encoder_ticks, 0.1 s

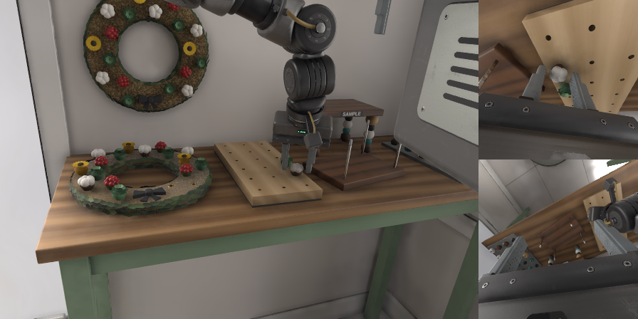R joints 144 -5 -131 104 -33 43 -159, 457 -15 334, 0 0 -100, 0 100 0, 110. L joints 87 21 -110 102 -62 -25 153, 553 128 49, 33 -8 -94, 25 97 0, 40. Torso joints 744. Camera -120 323 328, 92 -10 -37, -8 -100 5
3688,1994,555,3230,1676,2535,236,110,3042,2291,801,3212,1348,1765,3789,40,744

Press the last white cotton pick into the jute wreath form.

3688,1994,555,3230,1676,2535,236,110,3042,2290,801,3211,1348,1766,3789,18,744
